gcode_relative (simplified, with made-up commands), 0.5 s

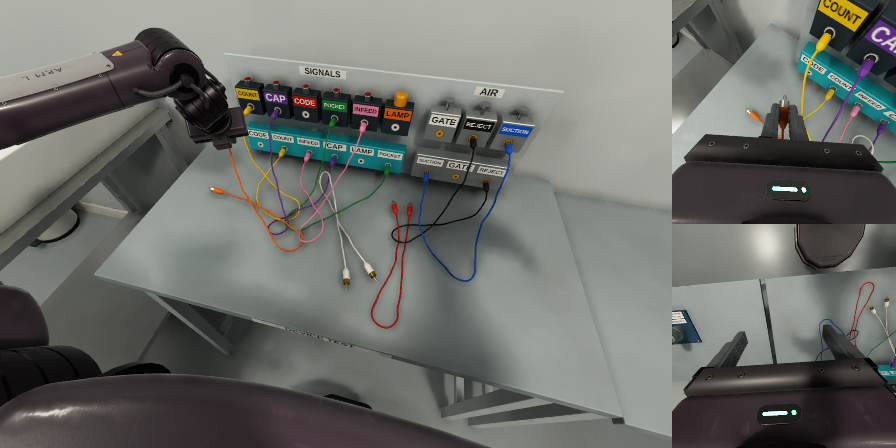R 344 -383 381, 0 0 -100, 0 100 0, 110. L 620 411 180, 55 32 -77, 50 -87 0, 13. Base. Head 14 52. Camera 128 19 583, 60 15 -79, 24 -97 0

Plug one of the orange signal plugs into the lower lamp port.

T1 G91 G1 X0.0 Y-0.4 Z-0.1
T2 G91 G1 X15.0 Y-115.2 Z9.0 A-0.2 B-0.1 C-10.4 S0.0
